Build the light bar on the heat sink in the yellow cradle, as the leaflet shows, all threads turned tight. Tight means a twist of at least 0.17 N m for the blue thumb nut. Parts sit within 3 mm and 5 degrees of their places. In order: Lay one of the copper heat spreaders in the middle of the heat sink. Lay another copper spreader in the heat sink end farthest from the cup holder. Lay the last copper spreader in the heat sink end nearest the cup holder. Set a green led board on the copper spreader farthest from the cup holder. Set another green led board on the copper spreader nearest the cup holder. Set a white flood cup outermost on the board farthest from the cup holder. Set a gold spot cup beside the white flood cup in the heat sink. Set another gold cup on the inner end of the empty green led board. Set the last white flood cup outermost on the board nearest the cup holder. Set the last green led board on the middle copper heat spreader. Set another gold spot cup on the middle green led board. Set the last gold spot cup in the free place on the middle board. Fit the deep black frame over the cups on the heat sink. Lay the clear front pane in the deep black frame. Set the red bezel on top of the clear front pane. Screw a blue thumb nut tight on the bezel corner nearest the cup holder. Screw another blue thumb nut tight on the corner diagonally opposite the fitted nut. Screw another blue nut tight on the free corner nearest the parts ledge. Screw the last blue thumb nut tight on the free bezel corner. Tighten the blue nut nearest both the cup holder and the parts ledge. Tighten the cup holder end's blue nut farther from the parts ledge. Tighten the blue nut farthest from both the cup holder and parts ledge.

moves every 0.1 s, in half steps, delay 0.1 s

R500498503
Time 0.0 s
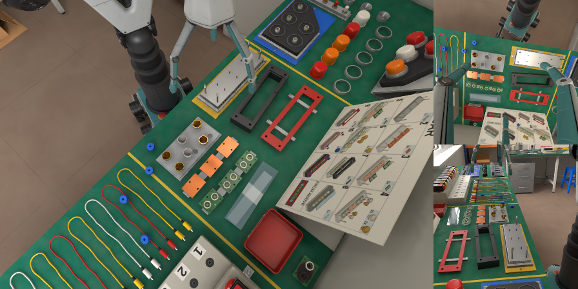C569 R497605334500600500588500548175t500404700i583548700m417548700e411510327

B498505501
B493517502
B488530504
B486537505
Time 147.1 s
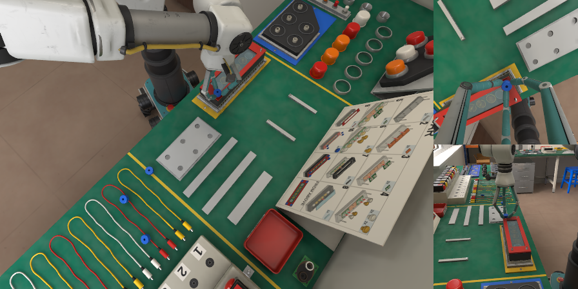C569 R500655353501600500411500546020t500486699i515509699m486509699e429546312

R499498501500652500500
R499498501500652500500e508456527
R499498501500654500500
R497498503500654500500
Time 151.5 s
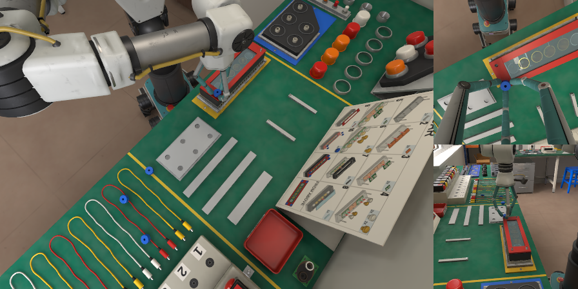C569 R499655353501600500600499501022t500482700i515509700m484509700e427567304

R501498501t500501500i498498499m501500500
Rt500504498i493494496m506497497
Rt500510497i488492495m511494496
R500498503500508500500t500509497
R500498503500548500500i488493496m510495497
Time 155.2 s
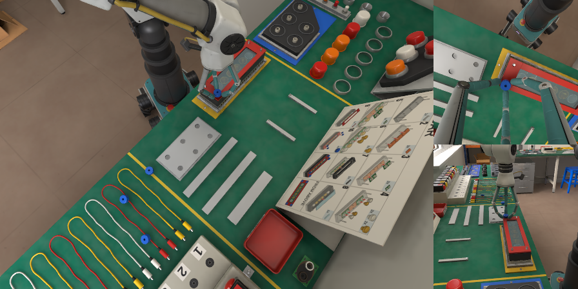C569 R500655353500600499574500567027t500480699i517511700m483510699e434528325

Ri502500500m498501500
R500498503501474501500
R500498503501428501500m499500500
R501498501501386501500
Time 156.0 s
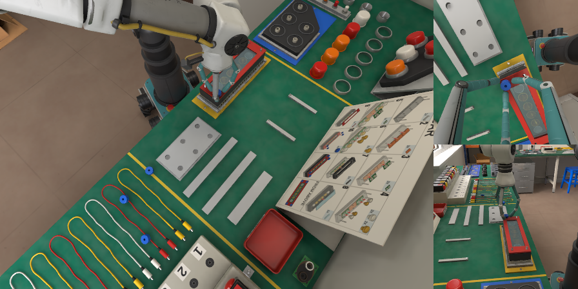C569 R499655353500600501477499597032t500478699i519511700m481511700e431539316

R501500501500352500500e487548468
R501498501499352499500
R501498504499352499500
R500498503499352499500e490538479
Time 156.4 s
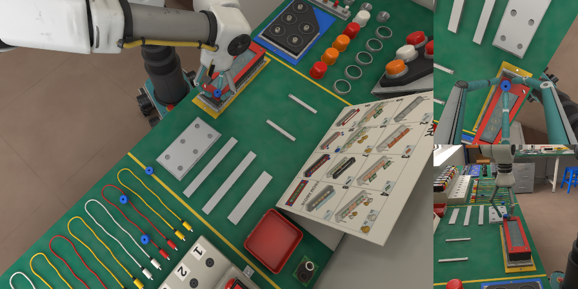C569 R499655353500600500411500546032t500478699i519511700m481511700e429546311

R500498503500352500500
R500498503500350500500
R501498504500350500500
R501500501500352500500e491538483
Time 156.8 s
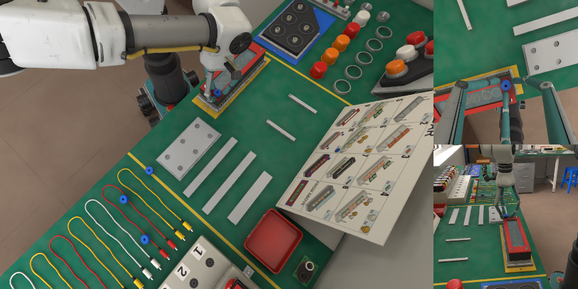C569 R499655353500600501404500472032t500478699i519511700m481511700e428553308

R501498501500352500500
R500498503499352499500
R499498504499352499500e494532489
R500500503500352500500
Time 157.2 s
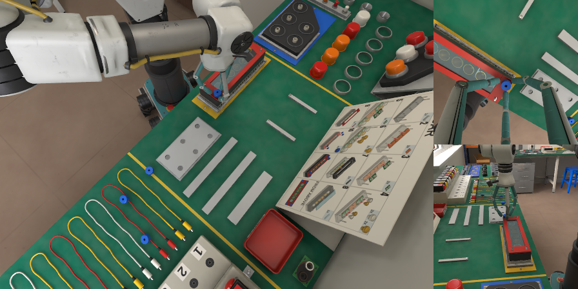C569 R499655353500600500468500405032t500478699i519511700m481511700e428559306

R501498501500352500500e497528492
R501498501500350500500
R501498501500350500500e494524492
R500498503500352500500
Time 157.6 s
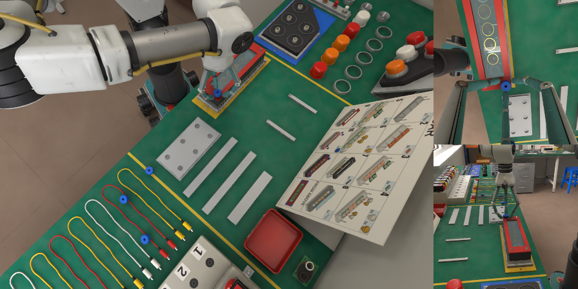C569 R499655353500600500543500409032t500478699i519511700m481511700e427563305

R501498504500352500500
R500498503500352500500t500505500i495497500m504498500e497522494
R501498501499350499500
R500498503499376499500t500505500i495497500m504498500
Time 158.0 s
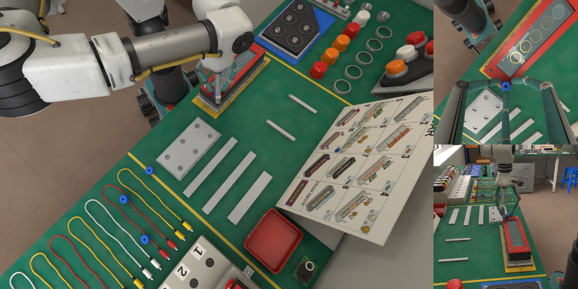C569 R499655353500600500596500473024t500482699i516509700m483510700e427567304

R500498503500422500500t500505500i495497499m504497500
Rt500499500i499499499m504497500
Rt500502499i496496498m504498499
Rt500506497i491493496m508497496
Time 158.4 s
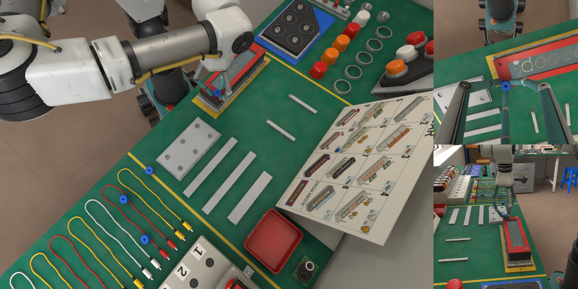C569 R499655353500600501600500507021t500483699i514509700m486508700e427568304

Rt500507498i491494497m507497497
R500498503500508500500
R501498504500548500500t500505499
R501498504500594500500e496484501
R501498504500630500500m506496498
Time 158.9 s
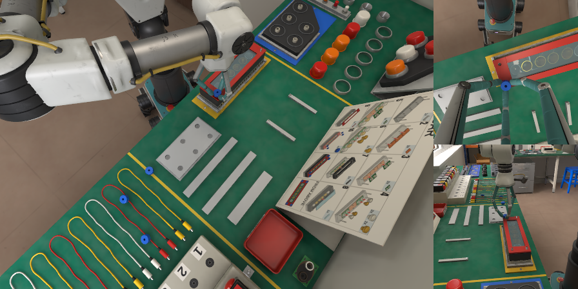C569 R499655353500600501600500493020t500483699i514509700m486508699e427568304

R500498503499644501500
R500498503499648501500e499476504
R500498503500648500500
R500498503500648500500
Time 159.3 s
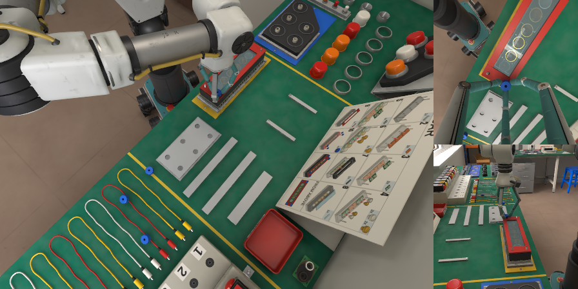C569 R499655353500600500563500423020t500483699i514509700m486508699e427563305

R500498503500648500500e496478504
R500498503500650500500
R501498504500650500500i491495497
R501498504500648500500e500472508
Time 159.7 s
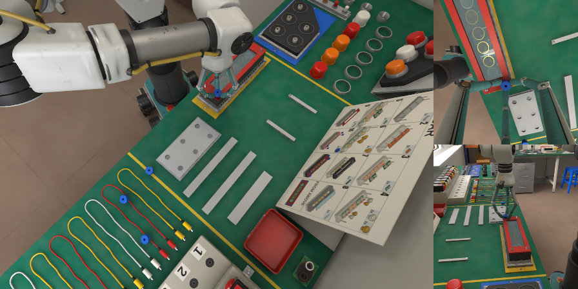C569 R499655353500600500482500402020t500483699i514509700m486508699e428559306

R500498503500648500500
R500498503500648500500
R500498503500648500500e502470513
R500498503501648501500
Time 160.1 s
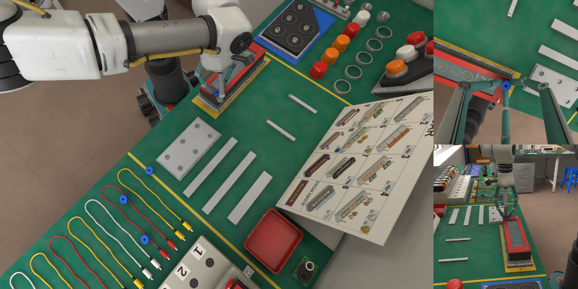C569 R499655353501600500409501459020t500483699i514509700m486508699e428554308

R500498503501648501500i490496497
R500498503500650500500e502464516
R500498503499650501500
R500498503499650501500
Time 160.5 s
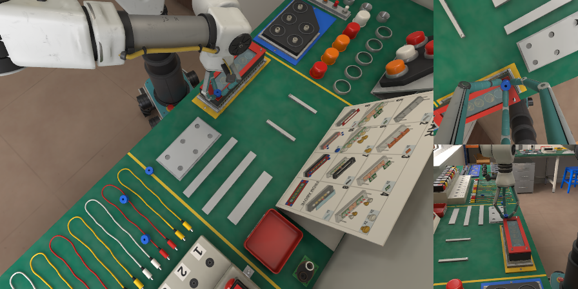C569 R499655353501600501405500532020t500483699i514509700m486508699e429548311

R500498503501648501500e506460523
R500496503500648500500
R500498503500648500500
R500498503500648500500
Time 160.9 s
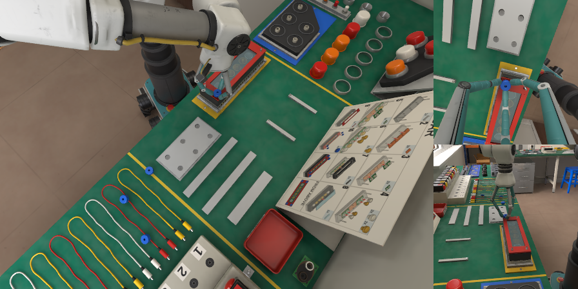C569 R499655353500600500463500593020t500483699i513509700m485507699e431540315

R500498503500648500500
R500496503500648500500e512452537
R500498503501642501500t500504499i494496498m505497499
R500498503501604501500t500501500i498499500m502499500
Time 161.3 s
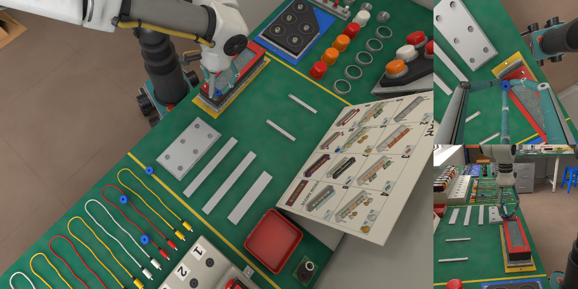C569 R499655353500600500546500589020t500483699i513510700m485507699e433532321

R500498503500558500500t500499500i501500500m500501500
R500498503500522500500t500499500i501501500m499501500
Rt500498500i502501500
Rt500497500i502501500m498501500
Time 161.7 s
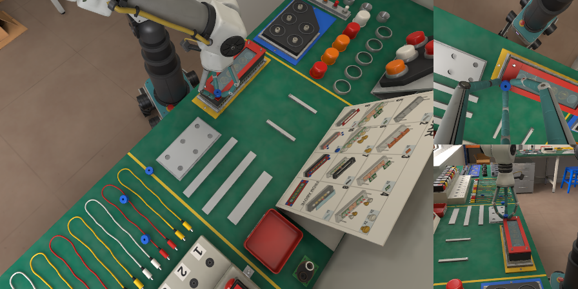C569 R499655353500600500575500566023t500482699i514510700m484509700e433530323

R501498501t500496500i503502500m497501499
Rt500498500
Rt500499500i503501500m498501500
R500498503500474500500
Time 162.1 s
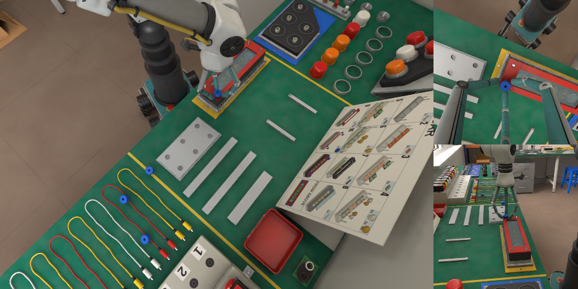C569 R499655353500600501575499566030t500478700i517512700m481510699e433530323

R500498503497428500500
R501498501497384500500m500501500
R501498501497360500500
R503498503499354501500e489552462
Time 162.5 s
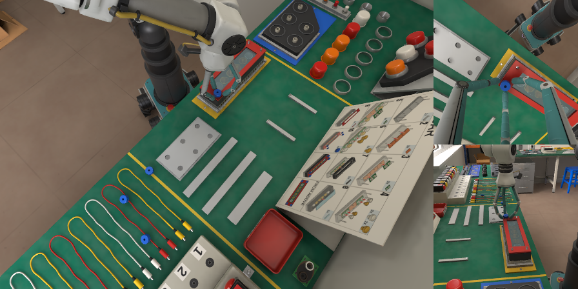C569 R499655353500600500540500591032t500478700i519512700m480511700e432535319

R501498501499352501500i500499499
R501498501500352500500e490546470
R500500503500352500500
R500500503500352500500
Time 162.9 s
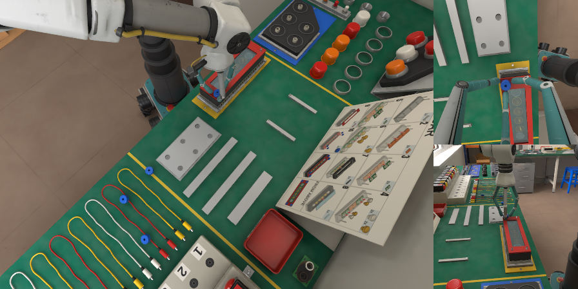C569 R500655353500600500457500590031t500478700i519511699m480511700e430543314

R501500504499350501500
R501498501499350501500e493540479
R501498501499352501500
R500498503500352500500
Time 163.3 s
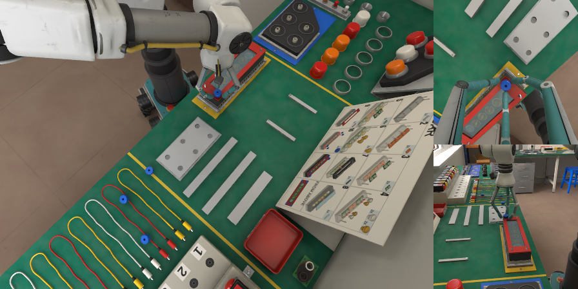C569 R500655353500600500403500526031t500478700i519511699m480511700e429550310

R500498503500352500500
R500498503500350500500e493536485
R500498503500350500500
R503498503500352500500
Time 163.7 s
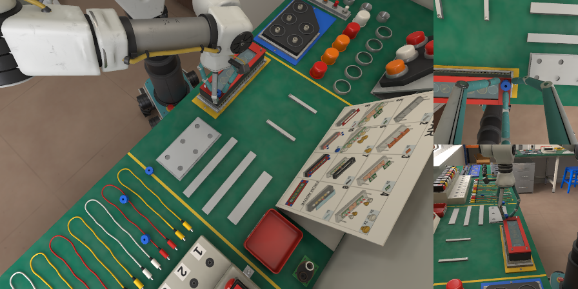C569 R499655353500600500418500443031t500478700i519511699m480511700e428556307

R501498504500352500500e494530489
R501498501499352501500
R500498503499350501500
R500498503499350501500e496530490
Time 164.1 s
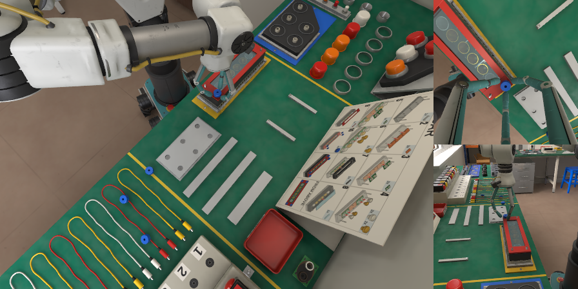C569 R500655353500600500490500401031t500478700i519511699m480511700e428561306

R501500501500350500500
R501498501500352500500e496524493
R500498503500352500500
R500498503499352501500t500505500i496498500m505498500e499518496
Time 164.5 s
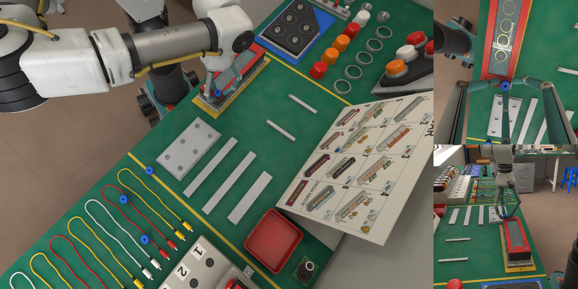C569 R500655353500600500569500428031t500478700i519511699m480511700e427565304

R500498503499352501500
R500498503499376501500t500505500m504498500
R500500503500422500500t500501500i497498500m504497500
Ri497498501m504497500
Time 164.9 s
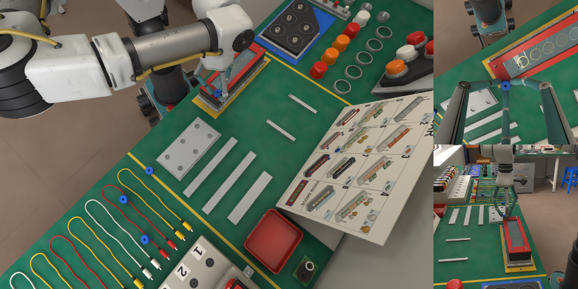C569 R499655353500600500600500499023t500482700i515509699m484509700e427568304

Ri501500500m501500500
Rt500506498i495497498m504498498
Rt500510497i490494496m510495496
R501498504499508501500t500509498i491494497m509496497
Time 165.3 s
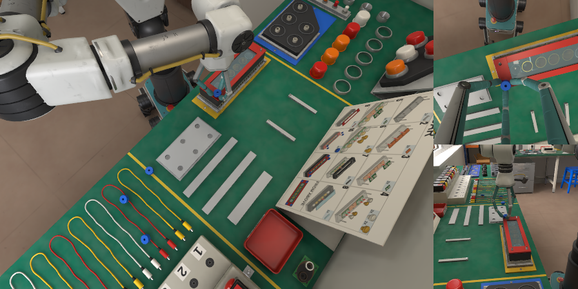C569 R499655353501600500600500507021t500483699i515509699m486508699e427568304

R501498504500548500500t500507498m508496497e499490501
R503498503500594500500t500507498
R501498501500630500500m508495497
R501498501500644500500i491496497m507494497e497482503
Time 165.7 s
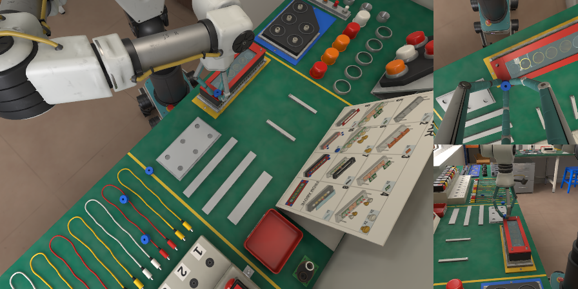C569 R499655353500600500597500476020t500483699i515507699m487509699e427566304

R501498504500648500500t500506498i493498498m505495498
R501498504500648500500
R501498504499648499500m505494498e500476506
R501498501499648499500
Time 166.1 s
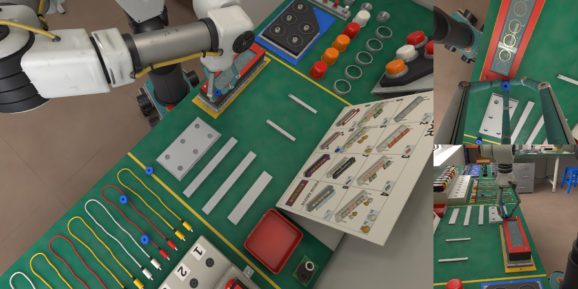C569 R499655353500600500546500411020t500483699i514508699m486509699e428563305

R501496501499648499500
R501498501501648499500e496472507
R500498503501648499500
R500498503500648500500
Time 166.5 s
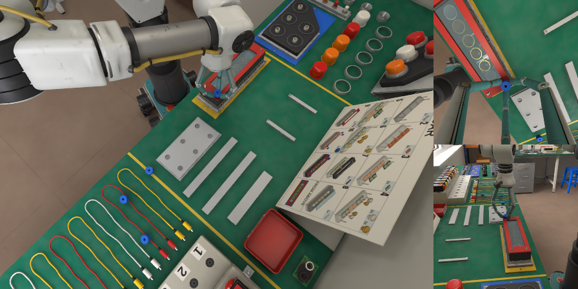C569 R500655353500600500453500412020t500483699i514508699m485508699e428558307

R500498503500648500500t500507498i493497497m507494497
R501498501500648500500
R500496503499650499500e500470511
R500496503499650499500e505460518
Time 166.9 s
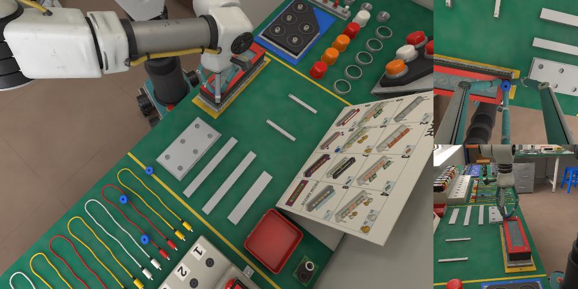C569 R500655353500600500405500468020t500484699i514508699m486509699e429554308

R501496504500648500500
R500498503500648500500i492497497m507493497
R501498501500648500500e506462520
R500496503500648500500
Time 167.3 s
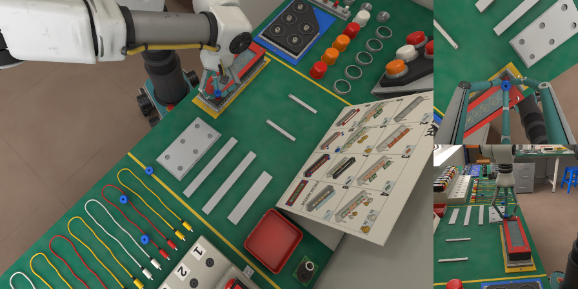C569 R499655353500600500420500560020t500484699i514508699m486509699e430547312

R500496503500648500500m507492497
R500498503500648500500
R501496504500648500500i491496497e509456528
R501496504500648500500m508493497
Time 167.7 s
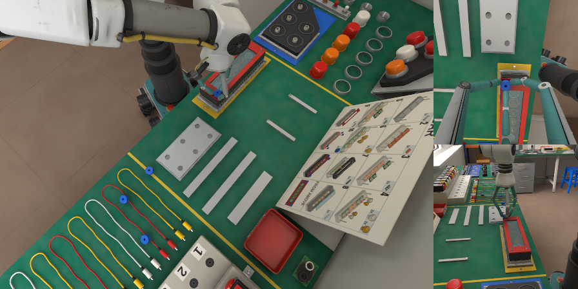C569 R499655353500600500494500600020t500483699i514509699m486508699e431539316

R500496503500648500500t500508498
R500496503500642500500t500506498i493497498m506494498
R501496501500604500500t500502499i498499499m502498499
R501496501500558500500t500499500i500501500m499500500
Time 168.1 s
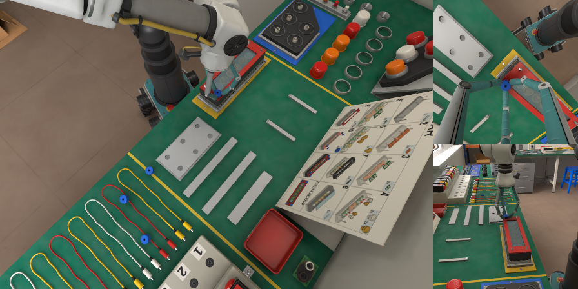C569 R499655353500600500562500578020t500483699i514508699m486508699e433532322

R501498501500522500500t500499500i501501500m499501500
Rt500498500i502502500m498501500
R500498503t500498500i502502500m498501500
Rt500497500i502502500m497501500
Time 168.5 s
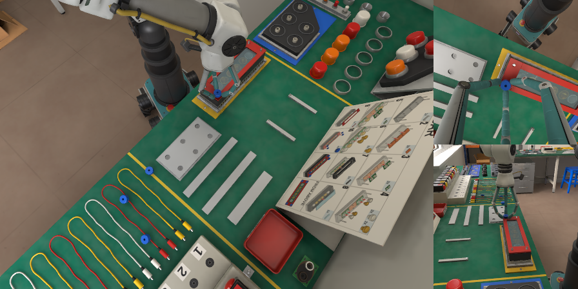C569 R500655353500600500574500567027t500480699i517511699m483510700e433531322

Ri502501500m497501500
Rt500498500m498501500
R500498503500476500500i501500500
R500500503500432500500i501500501
R500500503500390500500
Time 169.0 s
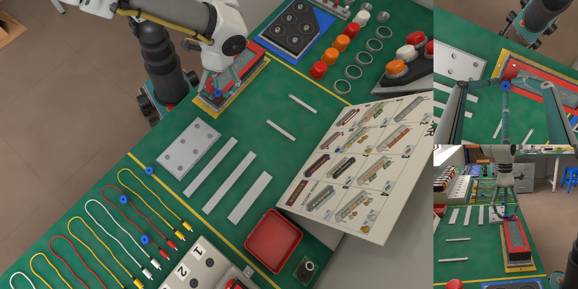C569 R499655353500600500569500572031t500478699i518511699m481511700e433532321

R501500501500368500500e487544465
R501500501499360499500t500505500i496497500m505498500
R500500503497360500500i495497500
R499500504497382500500t500505500i495497500m504497500
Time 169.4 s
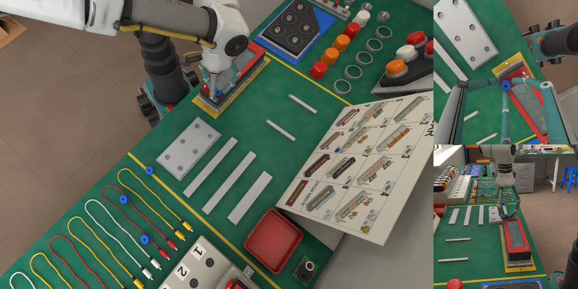C569 R499655353500600500492500600024t500482699i516509700m484509700e431540316

R500498503499426501500t500505500i495497500m504497500
Rt500501499i498499499m502499499
Rt500505498i493496497m509497497
Rt500508497i490493495m513495495
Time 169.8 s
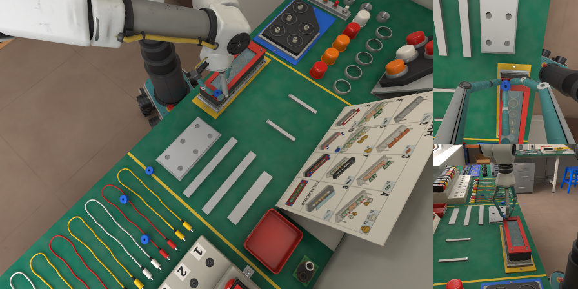C569 R499655353500600500461500592022t500483699i514509700m484508700e431543314

Ri490493496
R500498503500508500500
R500498503500540500500
R500498503500578500500
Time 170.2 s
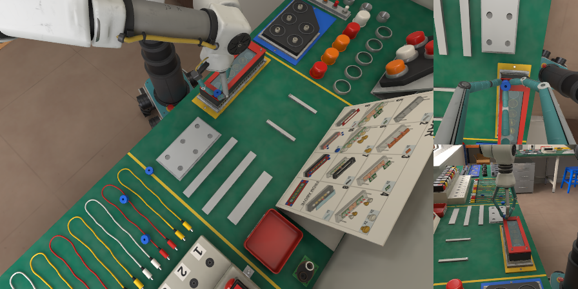C569 R499656353500600500463500593020t500484699i514508699m485508699e431542314

R500498503500608500500e506466523
R500498503500620500500t500506498i491497497m509496497
R500498503500624500500t500504499i492499498m507496498
R500498503500618500500t500503499i494499498m505497498
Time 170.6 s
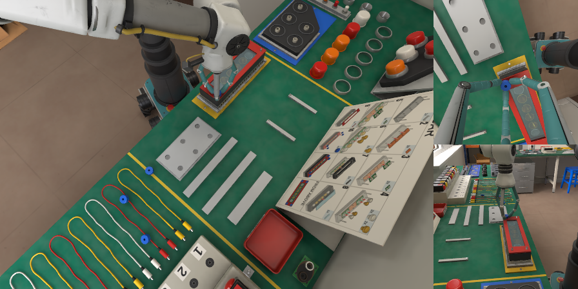C569 R499656353500600500530500595020t500484699i515507699m486509699e432536319

R500498503499586499500t500501500i498499500m502499500
R500498503499548499500t500499500i500499500m500501500
Rt500499500i501500500m499501500
Rt500498500i501501500m498501500
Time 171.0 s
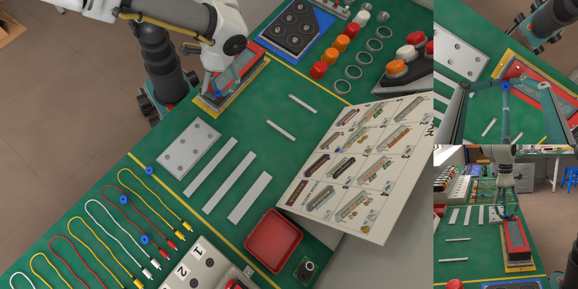C569 R499656353500600499563500578022t500483699i516507700m485510700e433532322

Rt500498500i502502500
Rt500497500i503502500m497501500
R500498503500500500500i503502500
Rt500498500i502502500
